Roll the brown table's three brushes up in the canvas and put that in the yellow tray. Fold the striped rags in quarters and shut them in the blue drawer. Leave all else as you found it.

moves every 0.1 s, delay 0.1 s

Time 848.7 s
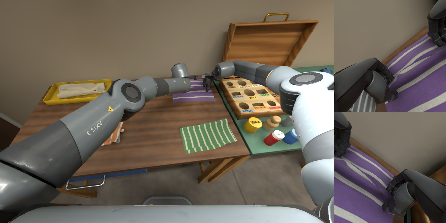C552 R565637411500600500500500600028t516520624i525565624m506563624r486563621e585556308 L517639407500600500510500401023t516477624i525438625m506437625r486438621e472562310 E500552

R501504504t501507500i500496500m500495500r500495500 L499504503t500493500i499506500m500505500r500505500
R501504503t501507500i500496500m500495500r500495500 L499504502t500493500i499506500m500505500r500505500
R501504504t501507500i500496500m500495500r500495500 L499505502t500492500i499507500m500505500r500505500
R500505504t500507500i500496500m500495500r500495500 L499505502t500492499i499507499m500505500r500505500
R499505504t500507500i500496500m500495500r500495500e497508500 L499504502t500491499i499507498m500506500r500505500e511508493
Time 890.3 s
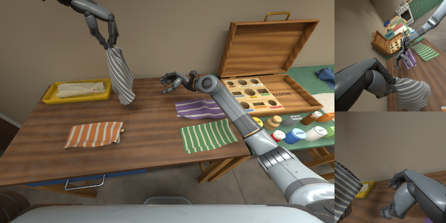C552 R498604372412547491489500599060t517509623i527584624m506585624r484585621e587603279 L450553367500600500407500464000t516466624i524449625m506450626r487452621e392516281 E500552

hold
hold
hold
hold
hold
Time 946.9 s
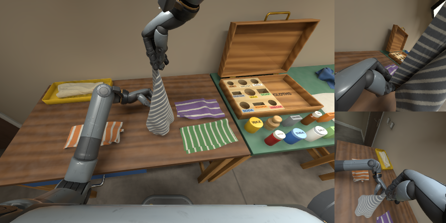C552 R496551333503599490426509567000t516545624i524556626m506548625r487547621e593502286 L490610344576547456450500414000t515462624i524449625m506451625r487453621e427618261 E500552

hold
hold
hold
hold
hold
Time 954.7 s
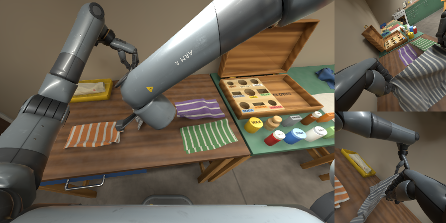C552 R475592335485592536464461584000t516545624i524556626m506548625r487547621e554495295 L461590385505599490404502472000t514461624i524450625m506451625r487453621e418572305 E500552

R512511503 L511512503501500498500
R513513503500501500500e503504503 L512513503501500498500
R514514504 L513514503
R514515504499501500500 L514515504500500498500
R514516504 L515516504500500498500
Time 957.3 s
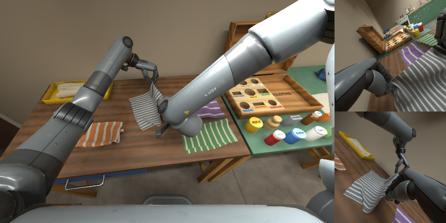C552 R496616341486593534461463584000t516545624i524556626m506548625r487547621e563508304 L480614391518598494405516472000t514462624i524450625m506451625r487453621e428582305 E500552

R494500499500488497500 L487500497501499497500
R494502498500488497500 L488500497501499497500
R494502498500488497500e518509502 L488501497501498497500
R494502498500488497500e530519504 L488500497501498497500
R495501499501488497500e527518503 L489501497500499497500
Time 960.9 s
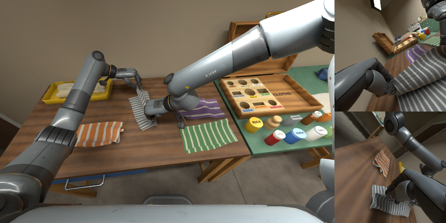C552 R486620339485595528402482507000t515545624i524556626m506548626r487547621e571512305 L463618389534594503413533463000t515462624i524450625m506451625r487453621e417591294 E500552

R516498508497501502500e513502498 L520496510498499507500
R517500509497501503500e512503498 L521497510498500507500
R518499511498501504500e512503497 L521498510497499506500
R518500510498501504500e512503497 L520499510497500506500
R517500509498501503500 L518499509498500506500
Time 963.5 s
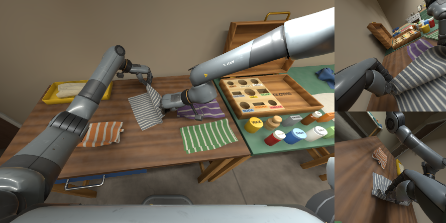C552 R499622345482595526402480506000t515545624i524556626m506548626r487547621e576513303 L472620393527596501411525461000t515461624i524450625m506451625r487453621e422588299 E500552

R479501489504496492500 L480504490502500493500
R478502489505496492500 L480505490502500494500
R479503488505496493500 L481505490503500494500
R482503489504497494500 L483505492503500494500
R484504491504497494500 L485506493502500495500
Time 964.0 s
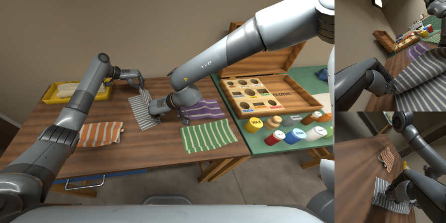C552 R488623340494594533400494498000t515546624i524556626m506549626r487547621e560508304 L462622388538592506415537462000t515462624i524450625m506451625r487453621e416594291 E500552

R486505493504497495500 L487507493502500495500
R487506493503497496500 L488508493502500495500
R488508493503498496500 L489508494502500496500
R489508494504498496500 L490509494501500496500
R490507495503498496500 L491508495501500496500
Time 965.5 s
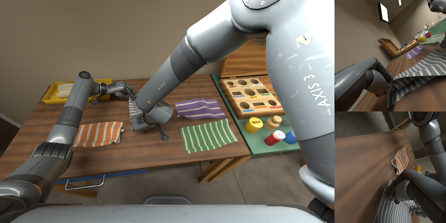C552 R474633333508589545401514490000t516548623i524553626m506549626r487547621e535510303 L449633382552584512423553465000t514462624i524451625m506451625r487453621e413600284 E500552

hold
Rt501495500i500498499m500502499r500504500
hold
hold
Rt500502499i500496499m500500499
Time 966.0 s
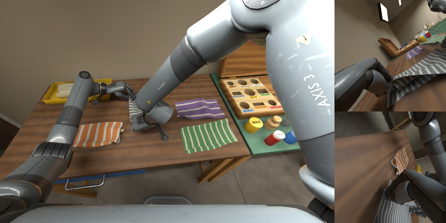C552 R474633333508589545401514490000t516543623i524553625m506550625r487550621e535510303 L449633382552584512422553465000t514462624i524451625m506451625r487453621e413600284 E500552

Rt501509497i499493498m500498499
Rt501505498i500496498m500500499
Rt500500499i500498499m500501500
hold
Rt500502499
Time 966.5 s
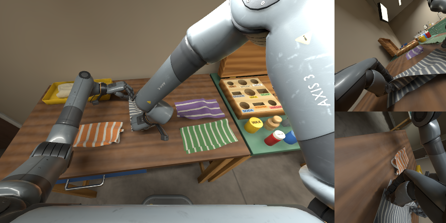C552 R474633333508589545401514490000t516543623i524553625m506551624r487551621e535510303 L449633382552584512422553465000t514462624i524451625m506451625r487453621e413600284 E500552

Rt500501499r500501500
R500497501498503501500t500493501i501507501m500509502r499509501
R499494502497507502500t500478502i502517502m500518503r498522501
R498492502496511502500t500472501i503529501m500526501r498525500
R497491502495513503500t500476499i502520499m500519499r498517499
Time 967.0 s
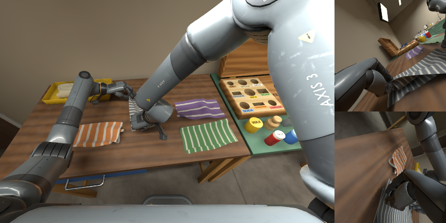C552 R474631333510591540401511499028t516525624i526570627m506568627r485570622e534508301 L449633382552585512422553465000t514462624i524451625m506451625r487453621e413600284 E500552

R497491503494513503500t500487499i501512498m500512498r499509499 L500500499
R497492504494514503500m500506499r500505499
R497495503494514504500
R496496503495514504500t501500501m500501500r500502500
R497497504495514503500t501501500
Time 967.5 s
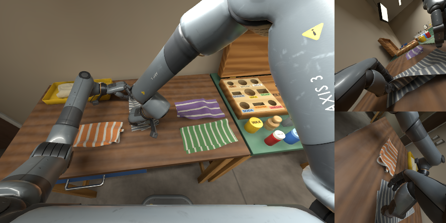C552 R472628335512595527403505524054t516512624i527581625m506581625r484581621e531506298 L449633382552584512422553465000t514462624i524451625m506451625r487453621e413600284 E500552

R496499504496514503500i500499500
R494500504497514504500e504505505
R494500504497514504500e509508509
R494499505496514504500e507507507
R493500504496514504500e503507505
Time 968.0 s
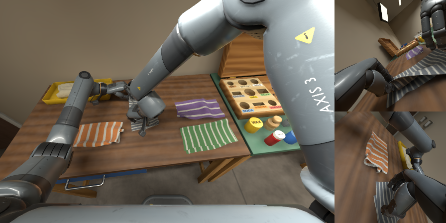C552 R469627337511598516414502551052t517513623i527581625m506581625r484581621e531508300 L449633382552585512422553465000t514462624i524451625m506451625r487453621e413600284 E500552

R492500504497514504500e500507504
R492500504497514504500
R492499504497514504500
R493499504497514504500e503509506
R493500504497515503500e507512509
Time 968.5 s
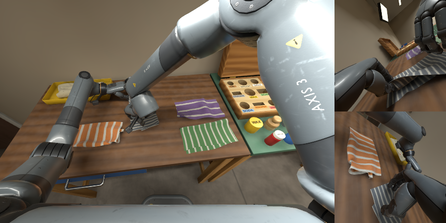C552 R465627339508599508429500571052t517513623i527581625m506581625r484581621e532512302 L449633382552584512422553465000t514462624i524451625m506451625r487453621e413600284 E500552

R493500504498515503500e503511507
R493501504499514503500e497509503
R493503503499514503500e498511504
R492504503499515503500e501516507
R493505503499515503500e502518508
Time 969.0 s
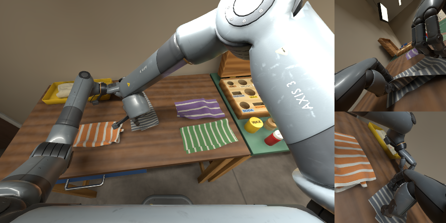C552 R461628341504600503452499588052t517513623i527581625m506581625r484581621e533518306 L449633382552584512423553465000t514462624i524451625m506451625r487453621e413600284 E500552

R493506504499515503500e500519507
R494506504499514503500
R495504502499511502500
R496502501499507501500
R498501500
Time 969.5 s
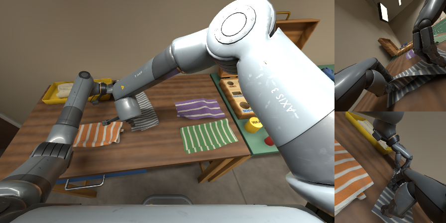C552 R458631342500600500473500596052t517513623i527581625m506581625r484581621e531525308 L449633382552584512422553465000t514462624i524451625m506451625r487453621e413600284 E500552

R500501500500501500500
hold
hold
R501503499500501500500
R502506499500502500500
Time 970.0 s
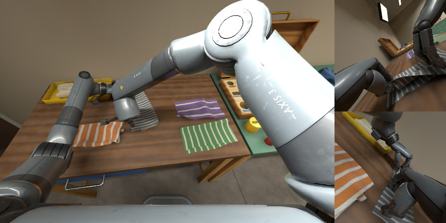C552 R458632342500600500475500597052t517513623i527581625m506581625r484581621e530526308 L449633382552584512422553465000t514462624i524451625m506451625r487453621e413600284 E500552

R503509499500503500500
R503510499500504500500
R502510499
R501509500
R500507500
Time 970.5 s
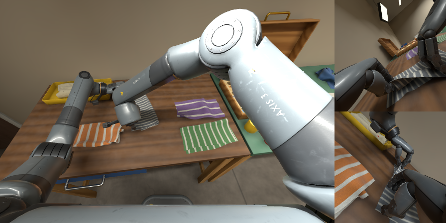C552 R459637342500600500479500598052t517513623i527581625m506581625r484581621e529529308 L449633382552584512422553465000t514462624i524451625m506451625r487453621e413600284 E500552

R500504500
hold
Ri500501500
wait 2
R500504500t500505500i500495500m500495500r500495500
R500504501
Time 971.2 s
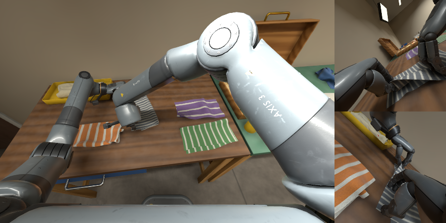C552 R459637342500600500479500598051t517513623i527580625m506580624r484580621e528530308 L449633382552585512422553465000t514462624i524451625m506451625r487453621e413600284 E500552

R500504502i500495500r500495500
R500504502t500505500i500495500m500496500r500495500
R500504502i499495500m500496500r500495500
R500504502i499494500m500496501r500495500
R500504502t501505500i499494499m500496500r500495500
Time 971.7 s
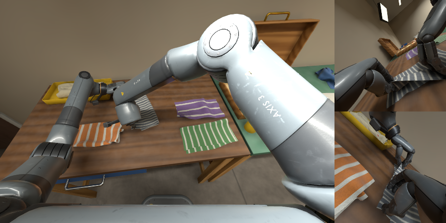C552 R459637344500600500479500598040t516517623i526573625m506573624r485572621e528530308 L449633382552584512422553465000t514462624i524451625m506451625r487453621e413600284 E500552

R500504501i499494499m500496500r500495500
R500504501t500505500i499495500m500495500r500495500
R500504502r500495500
R500504502t500505500i500496500m500496500r500495500
R500504502t501506500i500495500m500496500r500495500
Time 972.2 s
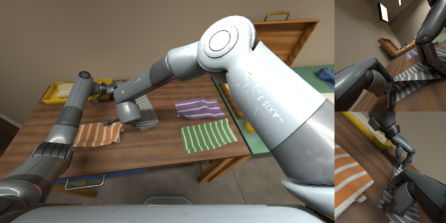C552 R458637345500600500479500598030t516520624i525566625m506567624r486564621e529531308 L449633382552584512422553465000t514462624i524451625m506451625r487453621e413600284 E500552

R500504503t501506500m500496500r500495500
R500504503t501506500i500495500m500496500r500495500
R500504502t501506500i500495500m500496500r500495500
R500504502t500507500i500495500m500496501r500495500
R500504503t500507500i499494500m500496501r500494500
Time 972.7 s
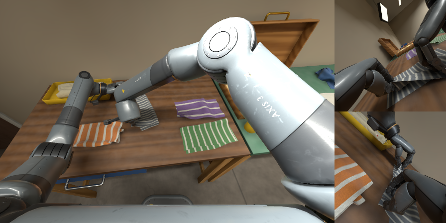C552 R458637346500600499479501598018t516526624i525559625m506561625r487556621e529531309 L449633382552585512422553465000t514462624i524451625m506451625r487453621e413600284 E500552

R500504502t500507500i499494500m500495500r501494500
R500504501t501507500i499494500m500495500r501494500
Rt501508499i499493499m500495500r500495500
Rt501504499i499493498m500495500
Rm500494499
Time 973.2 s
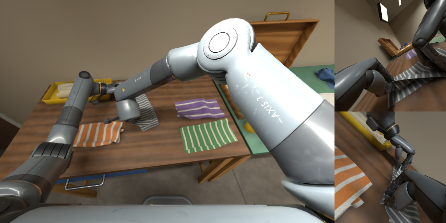C552 R458637347500600500479500598003t517533624i524550625m506554625r487548621e529532309 L449633382552585512422553465000t514462624i524451625m506451625r487453621e413600284 E500552

Rt500503500i500499500m500499500
Rt501513496i500495498m500498498
Rt503524492i499489495m500495497
Rt504530487i499484492m500492496
hold
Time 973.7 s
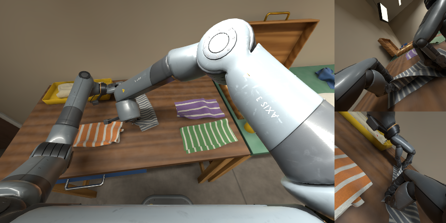C552 R458637346500600500479500598000t516537623i524549624m506550623r487548621e529532309 L449633382552584512422553465000t514462624i524451625m506451625r487453621e413600284 E500552

hold
R501500500 L501498501
R501496500 L501495501
R501491501 L502493502499500502500
R502488501 L503491502
R504487501 L505490502499500502500
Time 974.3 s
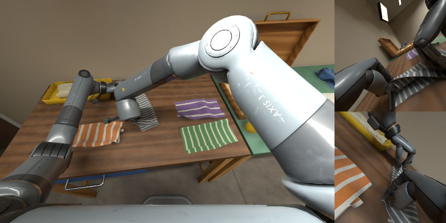C552 R458635346500600500479500598000t516537623i524550624m506550623r487548621e530529308 L450630382551585511422551465000t514462624i524451625m506451625r487453621e413599284 E500552

R506488502 L505490502499500503500
R508488503 L505490502499500503500
R508489502 L505491502499500503500
R507492502 L504493502499500502500
R505495501 L502496502499500501500
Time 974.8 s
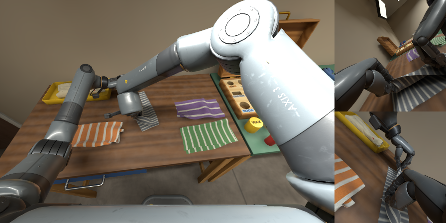C552 R462629347500600500479500598000t516538623i524550624m506550623r487548621e534524308 L452625383546588509419546464000t514462624i524451625m506451625r487453621e412598286 E500552

L501498501500500501500
R501499500
hold
hold
R503495501500500501500 L502496501499500501500
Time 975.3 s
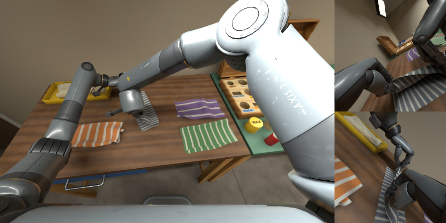C552 R463627348500600500479500598000t516538623i524550624m506550623r487548621e535524308 L453625384545589509419545464000t514462624i524451625m506451625r487453621e412597286 E500552

R506490503500499501500 L505491502499500502500
R510486505500498501500 L508487504499500504500
R514484505500497502500 L510487505498500505500
R515483507499497502500 L512487506497500505500
R516485508499498502500 L513488507498500505500
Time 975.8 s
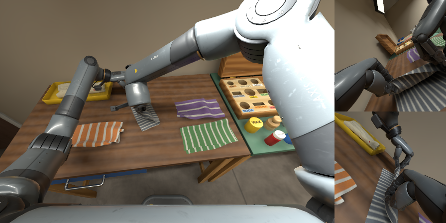C552 R469620350497600499475500597000t516538623i524550624m506550623r487548621e544518309 L457619386539592506416538462000t514462624i524450625m506451625r487453621e413594290 E500552

R517488508499498502500 L514490507498500505500
R518490509499497502500 L515492507498500505500
R519492509499497502500 L516494508498500505500
R520493510499497502500 L517495509497500506500
R521495511499497502500 L519496509497500506500
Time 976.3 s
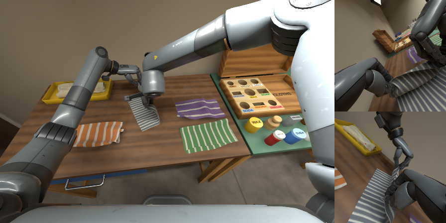C552 R478615355493600498470500595000t516538623i524550624m506550623r487548621e557516308 L465615390530596502412528461000t515462624i524450625m506451625r487453621e418589296 E500552

R522495512 L520497509498500506500
R523496512500498502500 L520498510498500506500
R523497511499497502500 L520498510498500505500
R523500511499497502500 L520500509498500505500
R523503512499498502500 L519503509498500506500
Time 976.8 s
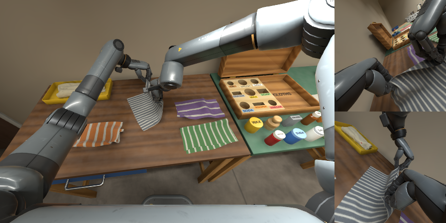C552 R491613361490599496465500594000t516538623i524550624m506550623r487548621e570517307 L475614395520598497410517460000t514461624i524450625m506451625r487453621e426582304 E500552

R523508512499499503500 L520506509498500505500
R522511512499499503500 L519509510498500505500
R523514512499499502500 L519512510498500505500
R522516512499499502500 L519514509498500505500
R518514509499499502500 L515512507499500504500
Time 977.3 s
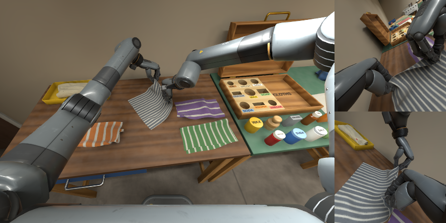C552 R503619368486599494463500593000t516538623i524549624m506550623r487548621e581525306 L485620400510599492409506459000t514461624i524450625m506451626r487453621e440574311 E500552

R512510506500499502500 L510508505500500503500
R506505503 L504504502
hold
hold
R498499500
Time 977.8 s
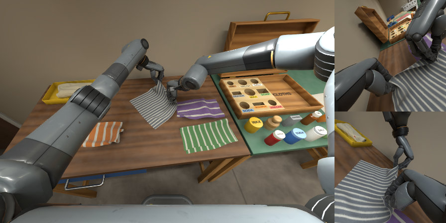C552 R506622369484598494462500593000t515538623i524549624m506550623r487548621e584529306 L488622402508599492409504459000t514461624i524450625m506451626r487453621e446570312 E500552

R500500500
hold
hold
hold
R501503500 L500502500500499500500
R503508501500499499500 L501505500
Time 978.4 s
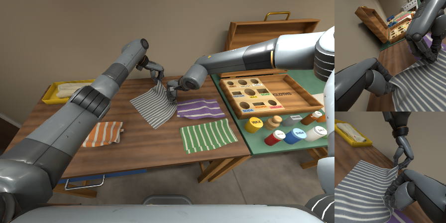C552 R506622369484598494462500593000t515538623i524549624m506550623r487548621e584529306 L488622402508599492409504459000t514461624i524450625m506451626r487453621e445571312 E500552

R504512501500497499500 L501507500500498499500
R503512501500497499500e499507502 L501507501500497499500
R502510501501497499500 L500506501500497499500
R500507500501497499500 L500503500501497498500
R500505499501497498500 L499501499502497498500
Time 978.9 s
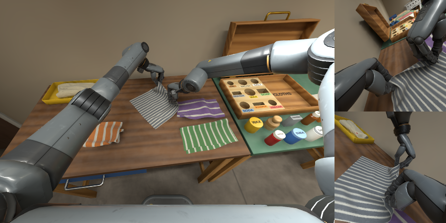C552 R508628370486599494457500590000t515538623i524549624m506550623r487548621e583533307 L488625402510599493411506455000t515461624i524450625m506451626r487453621e444574310 E500552

R499501499501497497500 L497500498501497498500
R496496497502497496500 L494495497502498496500
R492492495503498495500 L490491495503498495500
R488490492503498495500 L485489491503498495500e472517487
R486488491503497495500 L482488489503498495500
